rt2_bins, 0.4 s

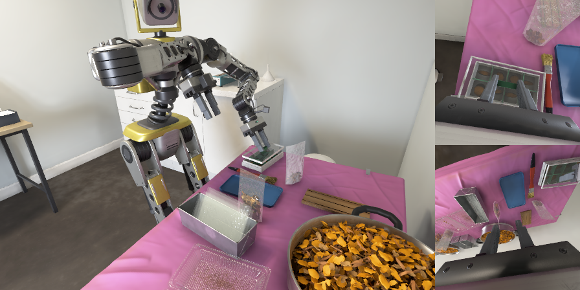R 323 -46 279, 50 6 -86, -13 99 0, 35. L 350 229 66, 57 1 -82, 1 -100 0, 39. Base. Camera 845 -591 520, -62 66 -42, 74 67 -4

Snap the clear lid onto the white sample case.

0 128 128 128 128 128 128 174 128 126 124 128 128 128 255 128 128 128
